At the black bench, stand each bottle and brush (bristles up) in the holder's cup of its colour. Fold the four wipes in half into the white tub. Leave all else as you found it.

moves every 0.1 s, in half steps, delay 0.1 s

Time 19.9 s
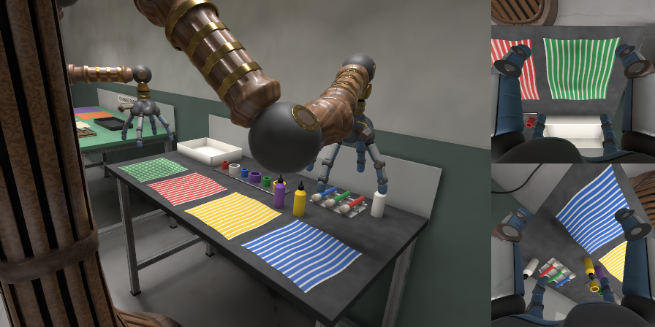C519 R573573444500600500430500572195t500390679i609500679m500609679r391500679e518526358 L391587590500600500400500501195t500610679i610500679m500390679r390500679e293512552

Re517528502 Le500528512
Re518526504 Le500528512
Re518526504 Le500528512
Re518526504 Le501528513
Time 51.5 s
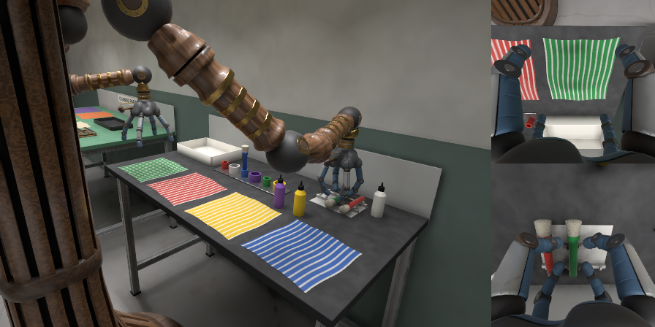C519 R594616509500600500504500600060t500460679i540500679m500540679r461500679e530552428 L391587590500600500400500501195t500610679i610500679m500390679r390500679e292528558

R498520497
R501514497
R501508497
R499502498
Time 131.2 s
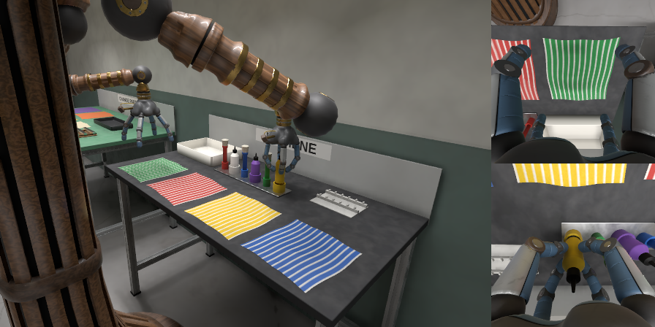C519 R541602537500600500502500600034t500473678i527500678m500527678r474500678e546529432 L391587590500600500400500501195t500610679i610500679m500390679r390500679e292528558

R500506496
R498508497e501496506
R499508498
R501506497
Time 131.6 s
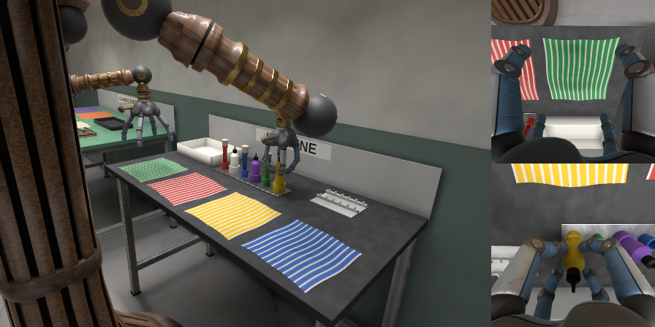C519 R541604537500600500502500600034t500473678i527500678m499527678r474500678e546529432 L391587590500600500400500501195t500610679i610500679m500390679r390500679e292528558

R501506497
R501506497
R498504497
hold
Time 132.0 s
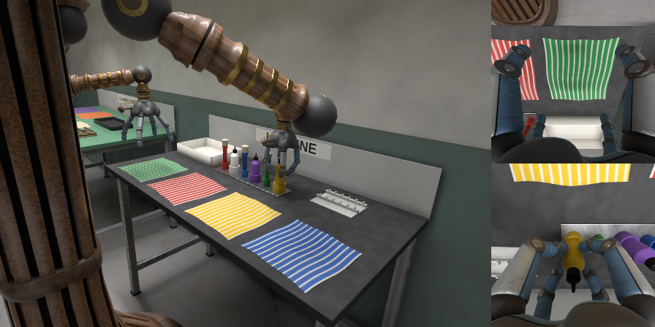C519 R541606537500600500502500600034t500473678i527500678m499527678r474500678e545529432 L391587590500600500400500501195t500610679i610500679m500390679r390500679e292528558

hold
hold
R501502497
R501506497
R501510497
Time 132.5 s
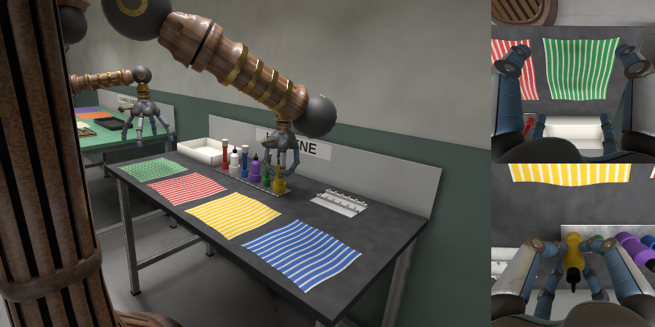C519 R541607537500600500502500600034t500473678i527500678m499527678r474500678e545530432 L391587590500600500400500501195t500610679i610500679m500390679r390500679e292528558

R501512497
R499514498
R499514498
R499512498
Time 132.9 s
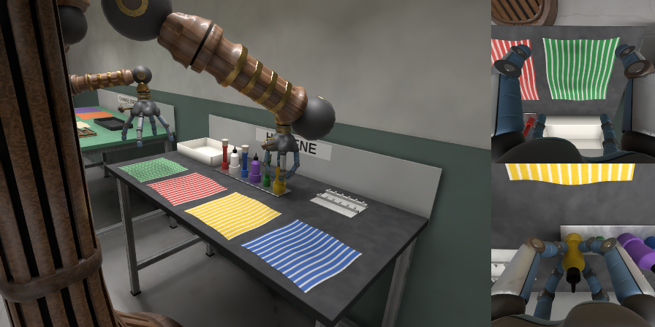C519 R541609537500600500502500600034t500473678i527500678m499527678r474500678e544531432 L391587590500600500400500501195t500610679i610500679m500390679r390500679e292528558

R498508497
Ri489499495m501491496r511500495
hold
R501498497
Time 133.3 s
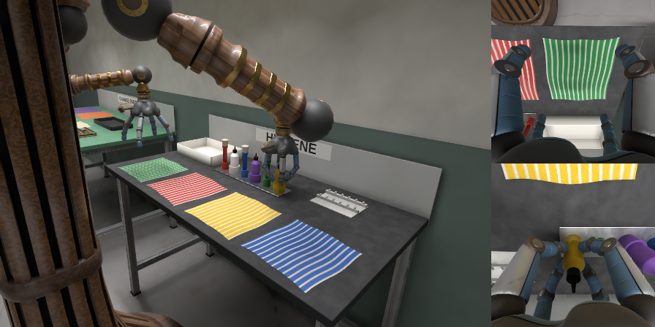C519 R541612537500600500502500600034t500473678i527500678m500527678r474500678e544532432 L391587590500600500400500501195t500610679i610500679m500390679r390500679e292528558

hold
Rt500505497i492499496m500493497r508500496
Rt500502499i497500499m500498499r503500499
Rt500499500i501500500m500501500r499500500
Rt500499500i501500500m500501500r499500500
Rt500498500i502500500m500502500r498500500
Rt500498500i502500500m500502500r498500500
Rt500495500i505500500m500506500r493500500
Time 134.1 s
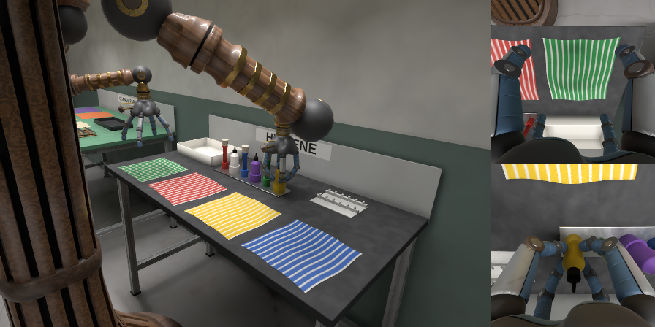C519 R541612537500600500502500600039t500471678i530500679m500530678r471500679e544532432 L391587590500600500400500501195t500610679i610500679m500390679r390500679e292528558

Rt500493500i507500500m500507500r491500500
Rt500494500
hold
hold
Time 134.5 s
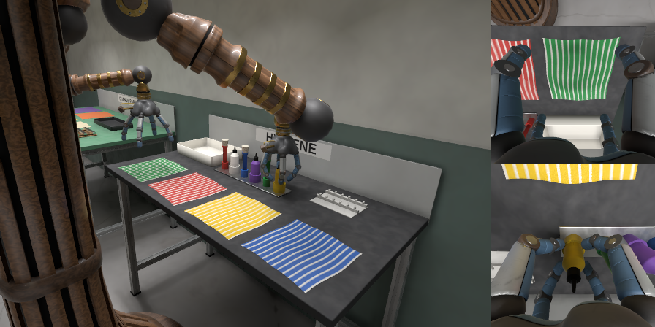C519 R541612537500600500502500600053t500464678i536500678m500536678r463500679e544532432 L391587590500600500400500501195t500610679i610500679m500390679r390500679e292528558

hold
R501494497t500502500i498500500m500498500r503500500 L505498493t500497500i497500500m500503500r503500500e504492511
R501488497i496500499m500497499r505500499 L509500488t500492500i491500500m500509500r509500500e504480520
R501480497t500509497i486500495m500487495r514500495 L515500482t500488500i488500500m500512500r512500500e505470529
R498474497t500501500i498500499m500498500r503500499 L521500479t500490500i489500500m500511500r511500500e509462536
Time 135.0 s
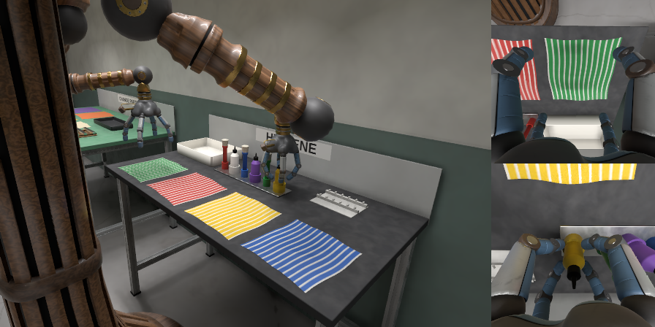C519 R541610537500600500502500600050t500465678i534500678m500534678r466500678e544532432 L392588589500600500400500501187t500603679i603500679m500397679r397500679e292526560

R499468498t500506498i491500497m500491497r509500496 L527500474t500493500i489500500m500511500r511500500e515464540
R501462497t500496502i507501503m500506503r493500503 L531500469t500495500i489500500m500511500r511500500e523484533
R501454497i506500503 L536502462t500495500i489500500m500511500r511500500
R501448497i507500503 L541504459t500493500i489500500m500511500r511500500
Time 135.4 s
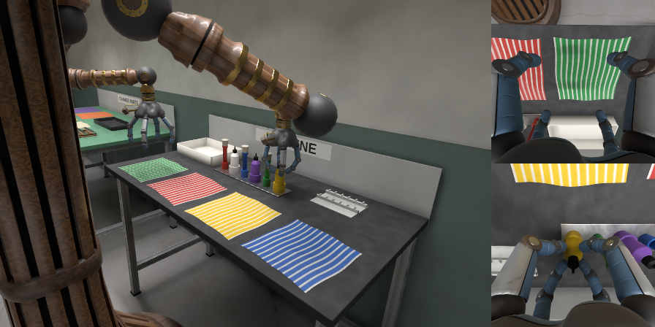C519 R541603537500600500502500600043t500468678i531500677m500531677r469500677e545529432 L398588583500600500400500501162t500593679i588500679m500412679r412500679e295519567

R500448496i502500501r498500501 L543504458t500492500i489500500m500511500r511500500
R499448494e514472504 L543504458t500492500i489500500m500511500r511500500
R499448489 L545502457t500491500i488500500m500512500r512500500
R496450481 L543502458t500491500i488500500m500512500r512500500
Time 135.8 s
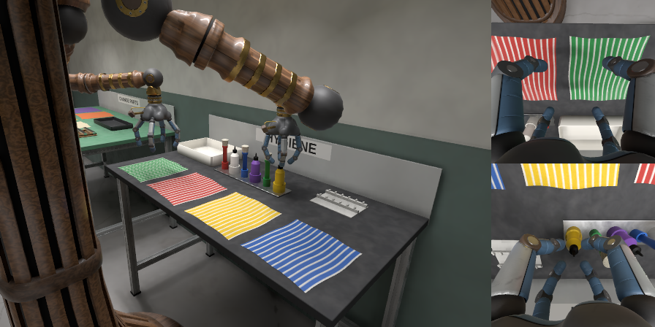C519 R541591536500600501502499600050t500465679i535500679m500535679r465500679e548524432 L408589574500600500400500501138t500583679i575500679m500425679r425500679e303524571

R494458473 L542504456t500491500i488500500m500512500r512500500
R493464463 L542504456t500491500i488500500m500512500r512500500
R491474455 L545504457t500490500i488500500m500512500r512500500
R491482450 L545504457t500488500i488500500m500512500r512500500e558500534
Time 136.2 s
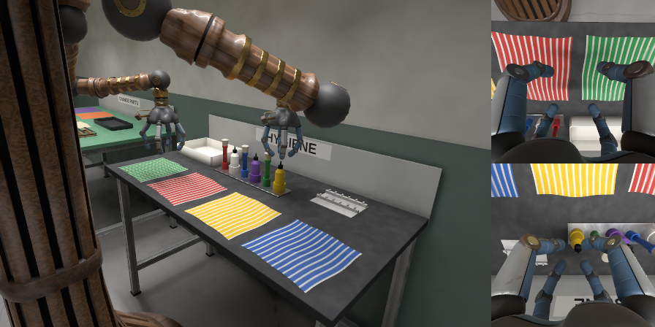C519 R540583530500600501502499600050t500465679i535500679m500535679r465500679e550522427 L417591565500600500400500501111t500571679i560500679m500440679r440500679e313529575

R490492449 L543504458t500488500i487500500m500513500r513500500e558482543
R490498449 L543502458t500488500i487500500m500513500r513500500e560494533
R490500449 L543502458t500487500i487500500m500513500r513500500
R489502447 L543504458t500487500i488500500m500512500r512500500
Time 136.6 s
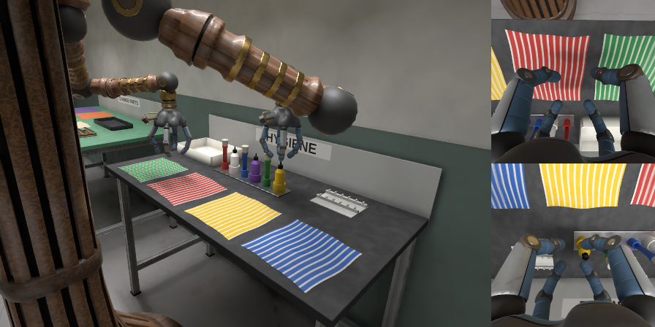C519 R538581519500600501502499600050t500465679i535500679m500535679r465500679e551524417 L427592556500600500400500501080t500555679i545500679m500455679r455500679e325529582

R487502448e500506459 L541504459t500487500i494500500m500506500r506500500e562512516
R487504448 L543504458t500487499i496500499m500504499r504500499e568486531
R485506449 L541504459t500496499i493500498m500507498r507500498e570488527
R483508452e504490461 L541504459t500490495i481500492m500519492r519500492
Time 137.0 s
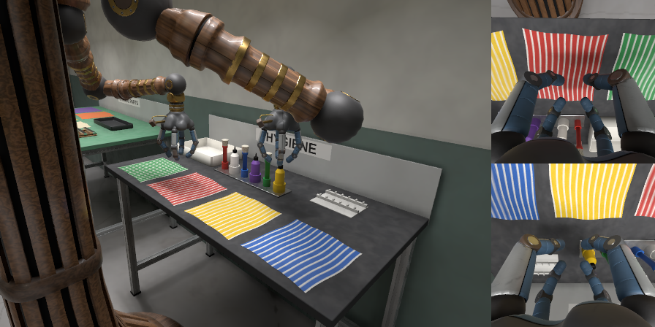C519 R535582508500600501502499600050t500465679i535500679m500535679r465500679e551525407 L437593547500600500400500501055t500538679i536500679m500464679r464500679e339530586

R481510453e512472464 L541504459t500497500i500500501m500500501r500500501
R478510453e505484463 L541504459t500494499i495500498m500505498r505500498
R475514455e495504466 L541506459t500504503i510500504m500490504r490500504
R474516457 L541506459t500501502e570500507
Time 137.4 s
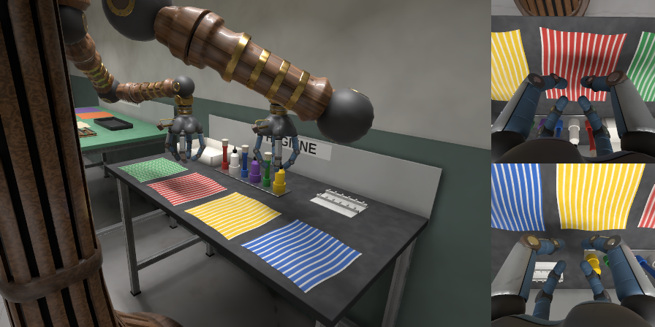C519 R531585498500600501502499600050t500465679i535500679m500535679r465500679e551523397 L446594539500600500400500501041t500533677i527500676m500473676r473500676e354534587

R473520460 L541508459e575480516
R472522463 L542510461e570490507
R471522464 L542512461
R469522465 L540512462
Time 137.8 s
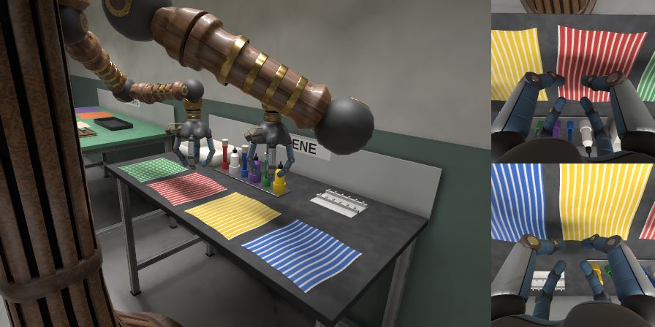C519 R525590490500600501502499600050t500465679i535500679m500535679r465500679e549526389 L456596530499600500400499501050t500535679i535500679m500465679r465500679e369533589

R467522466 L538512461
R467524466 L538514461
R468524467 L540516462
R468524467 L540518462
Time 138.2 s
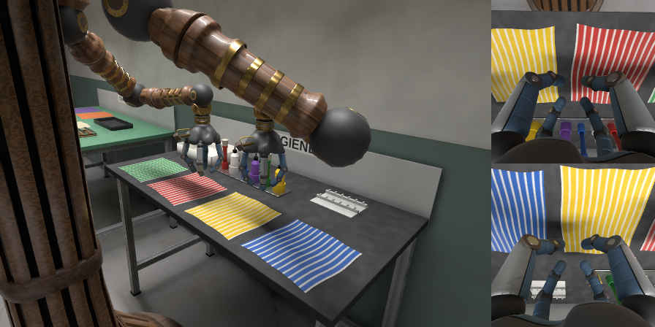C519 R518595482500600501502499600050t500465679i535500679m500535679r465500679e545530382 L465600521499600500400499501050t500535679i535500679m500465679r465500679e382537585

R472530470 L539518462
R474534473 L538518461
R479540479 L537520463
R485544485 L534524467e543506478
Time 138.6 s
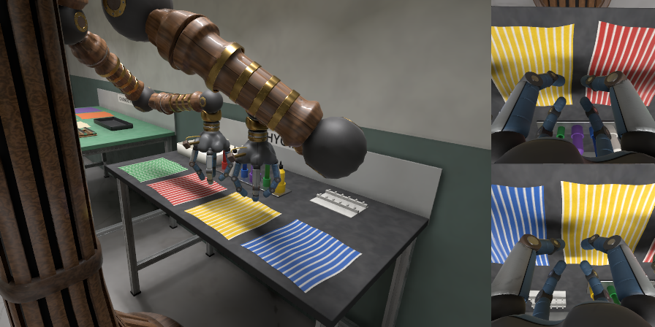C519 R513603476500600501502499600050t500465679i535500679m500535679r465500679e541533376 L474604513499600500400499501050t500535679i535500679m500465679r465500679e394541579

R491542491 L527532474
R494540497 L517536481
R496534500 L508536489
R497528499 L503532496
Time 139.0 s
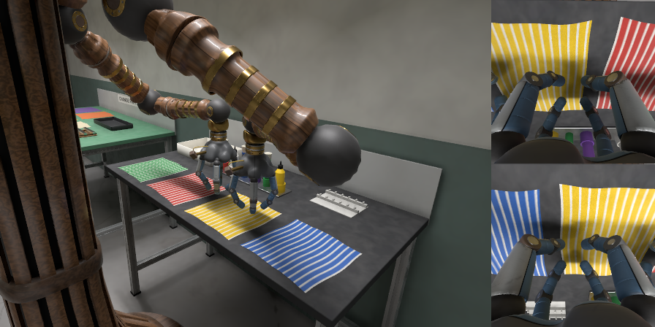C519 R512612474500600500502500600050t500465679i535500679m500535679r465500679e538536374 L480611507499600500400499501050t500535679i535500679m500465679r465500679e401544574

R497524499e491514500 L500528496
R497520499e484520500 L500524496
R497514499e487516501 L501516497
R498510501e495508503 L499510498
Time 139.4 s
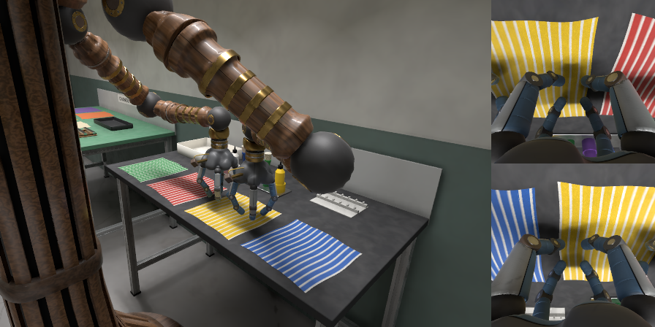C519 R512618474500600500502500600050t500465679i535500679m500535679r465500679e536539373 L481618507500600500400500501050t500535679i535500679m500465679r465500679e401546572

Re500504504 L497506499
hold
hold
hold
hold
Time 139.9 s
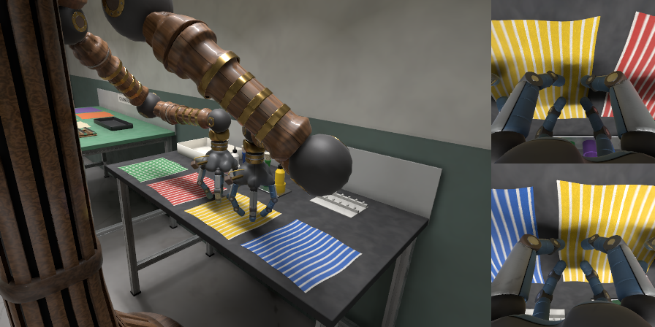C519 R512619474500600500502500600050t500465679i535500679m500535679r465500679e535540373 L481619506500600500400500501050t500535679i535500679m500465679r465500679e400547572

hold
R496498500
L497498502
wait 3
R498504501 L497504499
R498510501 L498508501
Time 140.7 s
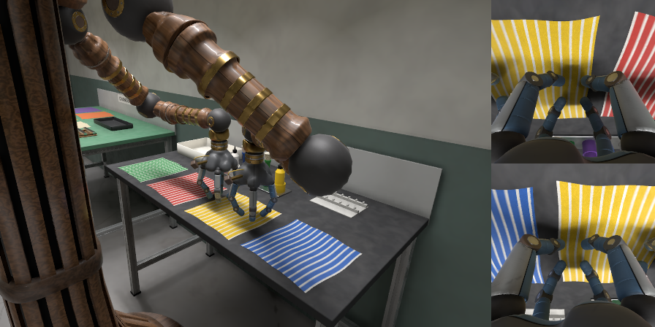C519 R511619474500600500502500600050t500465679i535500679m500535679r465500679e535540373 L481619507500600500400500501050t500535679i535500679m500465679r465500679e400547572

R496514500 L498514501
R497516499 L497518499
R498516501 L497518499
R498514501 L497514499
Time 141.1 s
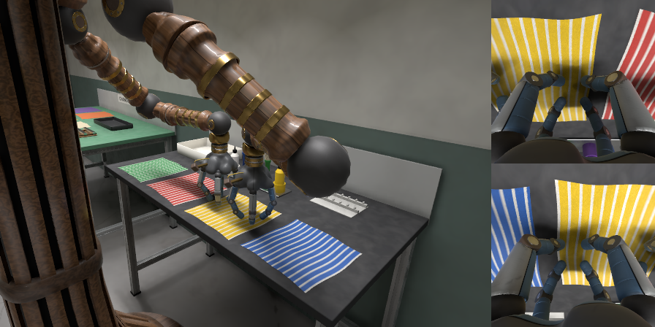C519 R511622474500600500502500600050t500465679i535500679m500535679r465500679e535541373 L481622507500600500400500501050t500535679i535500679m500465679r465500679e400548572

R497512499 L497512499
R497510499 L496510500
R496508500 L496508500
L498506501
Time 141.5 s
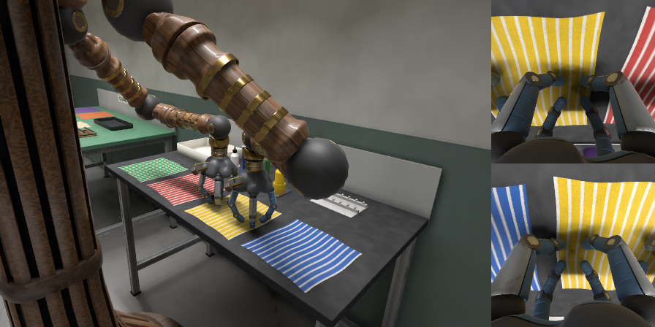C519 R511625474500600500502500600050t500465679i535500679m500535679r465500679e534542373 L481625507500600500400500501050t500534679i535500679m500465679r465500679e399549571

R497506499 L498506501t500501500
Lm500501500
hold
Rr501500500 L497506499500502500500t500501500
Rt500502500i498500500m500498500r503500500 Lt500498500i497500500m500503500r503500500
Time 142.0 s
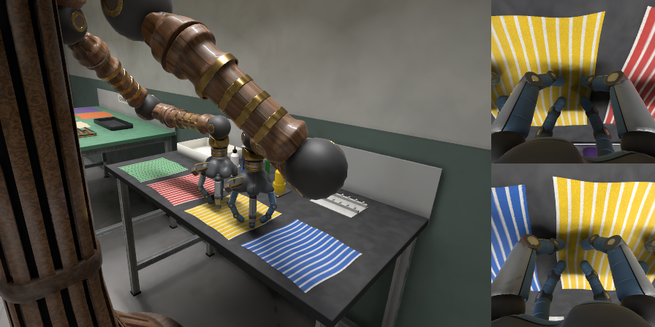C519 R511625474500600501502499600050t500465679i535500679m500535679r465500679e534542373 L481625507500600500400500501050t500535679i535500679m500465679r465500679e399549571

Rt500505500i495500500m500495500r505500500 Lt500495500i494500500m500505500r505500500
R497504502r501500500
Rt500505500i500501500m500495500 Lt500494499i493500499m500501499r501500499
Rt500505500i501501499m500495500 Lt500495500i492500499
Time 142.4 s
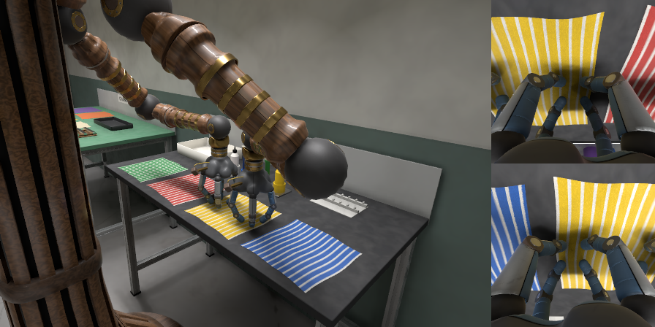C519 R511625475500600501502499600041t500470679i534499679m500531679r464499679e534542373 L481625507500600501400500502044t500531679i532500680m500467680r466501680e400549571

Rt500505500m500495500 Lt500496500r501499499
Rt500502500m500495500 Lt500496500i493501499r501499500
Rt500499500m500494500 Lt500495500i493501499
Rm500494500 Lt500495500i492501499
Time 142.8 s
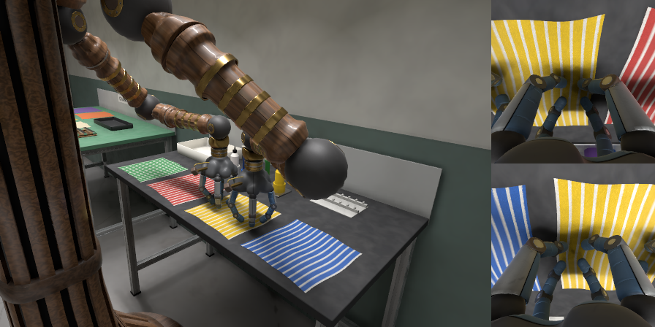C519 R511625474500600500502500600035t500473679i535500678m500527679r465500679e534542374 L481625506500600500400500502039t500526679i529499680m500467678r465500679e399549571

Rt500507497i493500498m500492496r508500497 Lt500495500
Rt500519491i477500489m500476486r524500488 Lt500495500i491501498
Rt500527484i464500479m500464474r537500478 Lt500495500i490501498
Rt500524484i467500478m500468475r533500478 Lt500495500
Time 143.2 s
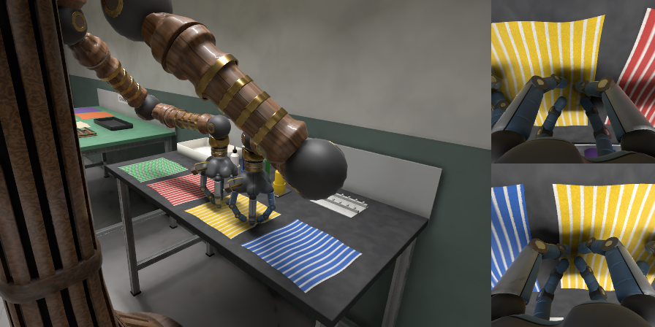C519 R511626475500600501502499600005t500485673i520500672m500509671r481500672e534543374 L481625506500600499400500502032t500518679i526499680m500467678r465500679e399549571

Rt500515490i481500488m500481486r522500486 Lt500495500i492500499
Rm502483488 Lt500495500i491500499
Rt500514491 Lt500495500i491501498
Rt500515490i482501488m501482486r522499485 Lt500495500i490501498
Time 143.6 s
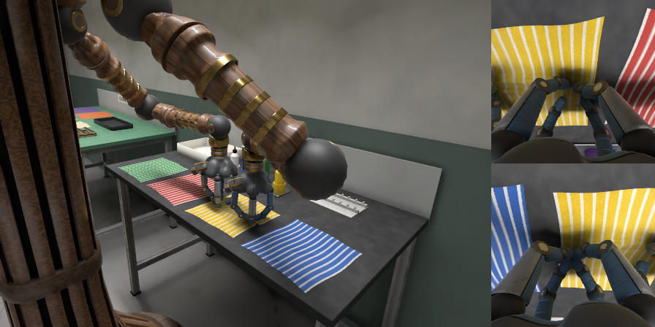C519 R511625475500600501502499600000t500490671i512499668m499503667r486501670e534543374 L481624506500600499400500502026t500512679i523499681m500467678r465500679e399549571

Rm501481486r523499485 Lt500495500i489501498
Rt500516490i481501488m501481485 Lt500494500
Rm501480485r523499484 Lt500494501i488501497
Ri480500487r524499483 Lt500495500i487501496
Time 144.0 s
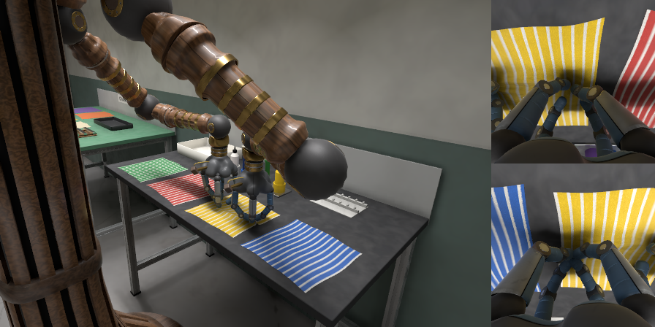C519 R511625475500600501502499600000t500490672i512500669m499503668r486501671e534543374 L481624505500600498400500502020t500507679i520499682m500467678r466500679e399549571

Rt500517489i480500486m501479484r525499483 Li486501496
Rt500517488i479500486m501478483 Li485501497
Li484500498
Rt500518488i479500485r525499482 Li483500496
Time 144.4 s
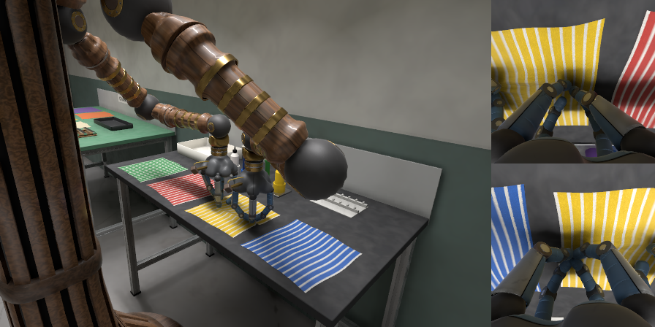C519 R511625475500600501502499600000t500490673i512500670m499503669r486501672e534543374 L481624505500600498400500503015t500502680i517500685m500467678r466500679e399549571

Rr526499482 Lt500489494i472500483m500515494r517500493
Rm501477482 Lt500477486i457500467m500531484r532500483
Rt500518487i478500485r526499481 Lt500469478i447501453m500539475r540500474
R497502499t500519487 Lt500474481i446503457m500528481r526500482
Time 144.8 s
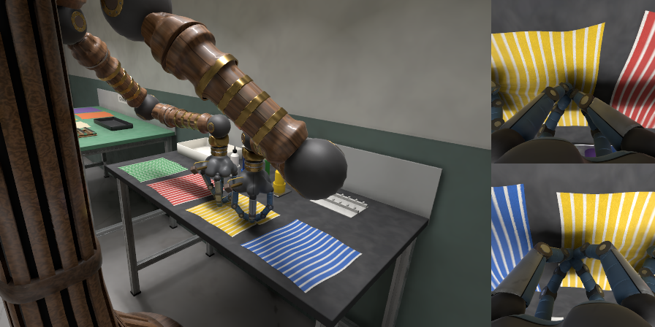C519 R511625475500600501502499600000t500490673i512500670m499503670r486501672e534543374 L481624505500600498400500503000t500495676i513496683m500481672r485499670e399549571

Ri478500484 Li445504459r521501485
Ri477500484m501476481r527499481 L499512507
Lt500507503i489504496m500493506r489501509
Rt500519486 Lt500507503i490504496r489501509
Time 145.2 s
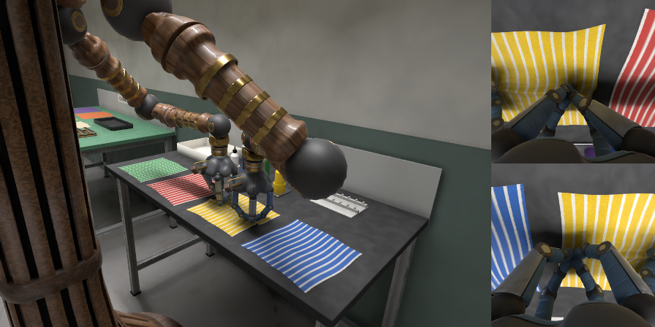C519 R511625475500600501502499600000t500490674i512500670m499503670r486501672e534543374 L481624506500600498400500502000t500495676i512496684m500482672r486499670e399549571

Ri477500483r527499480 Lm500495505r492500507
R496502500 Lm500500502r500500502
L496514500m500503501r503500501
Lm500504500r504500500
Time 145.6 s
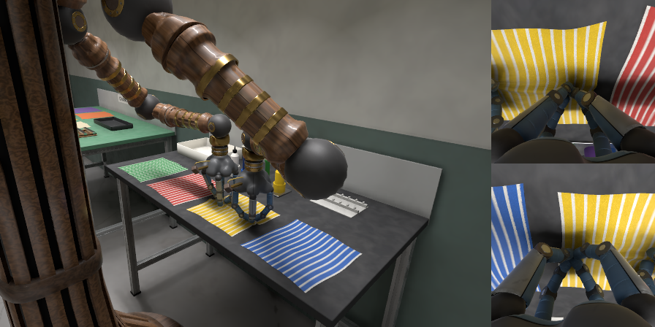C519 R511625475500600501502499600000t500490674i512500670m499503670r486501672e534543374 L482624506500600499400500502003t500499678i513499685m500477678r478500679e399548571

R496500500 L495514498i490501496m500504500r505500500
R494500501 Lm500505500r505500500
L496514497m500505500r505500500
R497502502 Lm500505500r506500500
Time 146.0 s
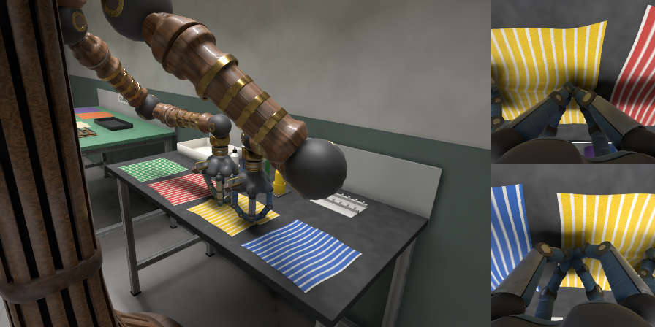C519 R511625475500600501502499600000t500490674i512500670m499503670r486501672e534543374 L482624506500600499400500502000t500500679i512499685m500482679r482500679e400548571

R497502502 L495514496m500506500r507500499
L495514496m500506499r508500499
R496500500 L495514496m500508499r509500498
R496500500 Lm500508498r510500498
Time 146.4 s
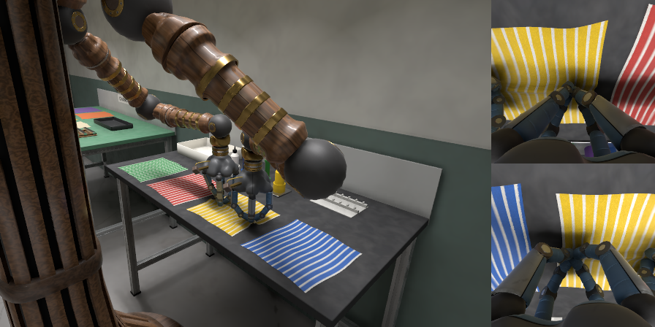C519 R511625475500600500502500600000t500490674i511499670m499503670r486501672e534543374 L482624506500600500400500502000t500501679i512501685m500484681r485500682e400548571

L494514494m500509498r512500499
Lm500511499r513499497
R497500502 L494514494m500511499r513499496
Lt500496498i483498493m500516495r516499493
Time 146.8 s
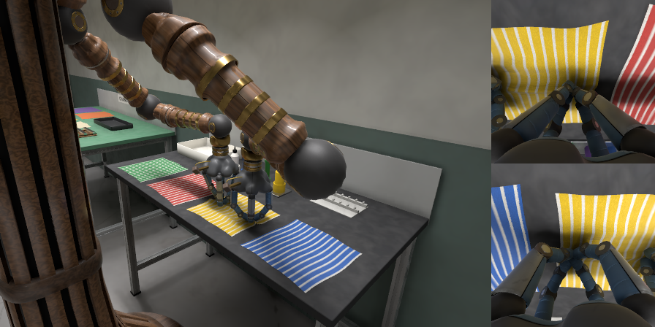C519 R510625476500600500502500600000t500490674i511499670m499503670r486501672e534543375 L482624506501600500400501502000t500503680i513502685m500487683r487501685e401548570

L495514496t500483490i464498480m500529479r535499480
L495514496t500471481i448498464m501543463r551499464
Lt500467476i442498455m500548455r557499455
Lm500548457
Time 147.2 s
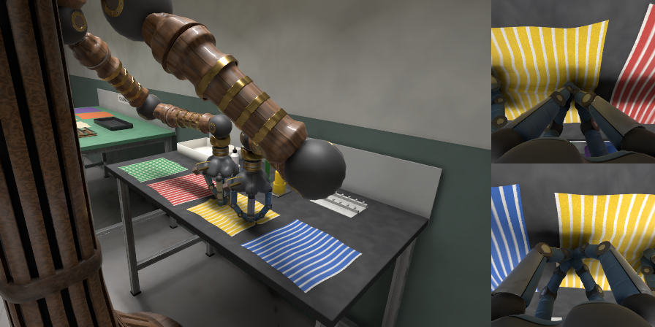C519 R510625476500600500502500600000t500490674i511499670m499503670r486501672e534543375 L482624506500600501400500502000t500501679i512501684m500489682r488500684e401548570

hold
hold
hold
hold
hold
R499502498
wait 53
R498498501 L497512495
R498496501 L497508495
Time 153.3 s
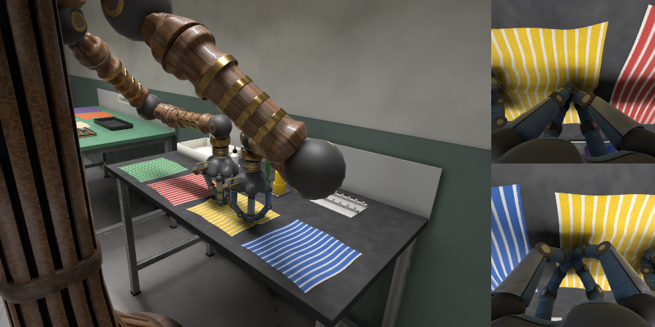C519 R510625476500600500502500600000t500490674i511499670m499503670r486501672e534543375 L482624506500600501400500502000t500500679i511500684m500488682r489499684e401548570

R497492499t500520486 L497506495
R499488498 L497500495i444500456e501496502
R499486498 L497494495e502494503
R497484499m501475480 L498490497r555501456
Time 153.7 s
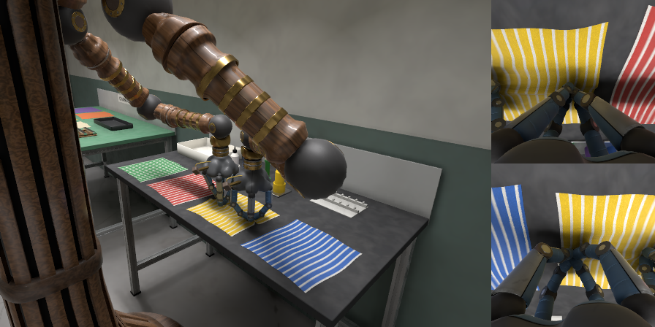C519 R510624476500600500502500600000t500490674i512499671m499503670r486500672e534543375 L482624506500600501400500502000t500500679i511500684m500488682r489499684e401548570

R496482500r527500480 L497486499t500470478
R497480502 L497484499
R498482501i476501483 L497484499497498499500
R498484501r528500480 L497486499
